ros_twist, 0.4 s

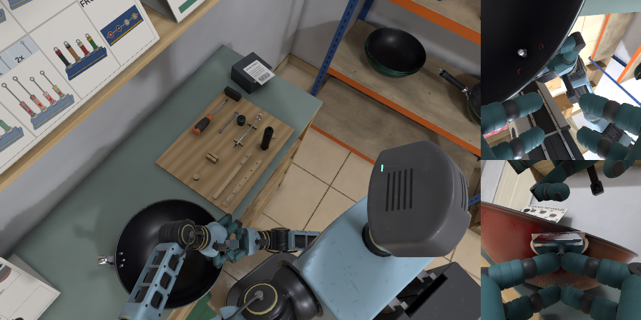R 296 176 52, 43 85 31, 79 -52 31, 0, tips 19 -7 109, 19 8 109, -19 6 110, -19 -6 112. L 261 151 131, -27 -59 -76, 37 -79 49, 30, tips 19 23 109, 19 -23 109, -19 -23 109, -19 23 109. Base. Camera 105 348 1090, 32 -34 -88, -60 -80 9

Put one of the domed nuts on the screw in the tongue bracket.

right_twist: {linear: {x: 0.000, y: 0.000, z: 0.000}, angular: {x: 0.00, y: 0.00, z: 0.00}}
right_gripper: {position: 0.000}
right_thumb: {thumb_x: 0.000, thumb_y: 0.000, thumb_z: 0.000}
right_index: {index_x: 0.000, index_y: 0.000, index_z: 0.000}
right_middle: {middle_x: 0.000, middle_y: 0.000, middle_z: 0.000}
right_ring: {ring_x: 0.000, ring_y: 0.000, ring_z: 0.000}
left_twist: {linear: {x: -0.016, y: -0.034, z: -0.054}, angular: {x: 0.13, y: 0.46, z: 0.87}}
left_gripper: {position: 0.030}
left_thumb: {thumb_x: 0.000, thumb_y: 0.000, thumb_z: 0.000}
left_index: {index_x: 0.000, index_y: 0.000, index_z: 0.000}
left_middle: {middle_x: 0.000, middle_y: 0.000, middle_z: 0.000}
left_ring: {ring_x: 0.000, ring_y: 0.000, ring_z: 0.000}
cmd_vel: {linear: {x: 0.000, y: 0.000}, angular: {z: 0.000}}
